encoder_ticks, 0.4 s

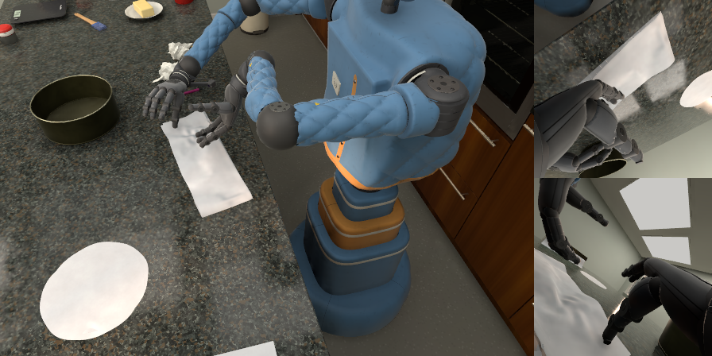R joints 81 48 -103 82 36 33 42, 614 -139 60, 39 69 -61, 31 53 79, 96, tips 17 -14 120, 29 106 123, 6 107 125, -18 107 121. L joints 96 2 -99 104 43 -100 -69, 530 -13 125, 98 17 -7, 7 1 100, 96, tips 17 12 122, 29 -105 124, 6 -107 124, -18 -108 121. Torso joints 355. Camera 548 802 794, -16 -65 -74, -97 25 -1
2970,2594,879,2980,2454,2421,2527,96,17,-14,120,29,106,123,6,107,125,-18,107,121,3146,2072,922,3231,2542,907,1265,96,17,12,122,29,-105,124,6,-107,124,-18,-108,121,355

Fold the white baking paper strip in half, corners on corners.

2992,2607,876,3001,2449,2409,2545,96,17,-17,119,29,106,124,6,107,125,-18,107,121,3146,2069,922,3229,2541,908,1265,96,17,13,122,30,-107,124,6,-108,125,-18,-107,121,355
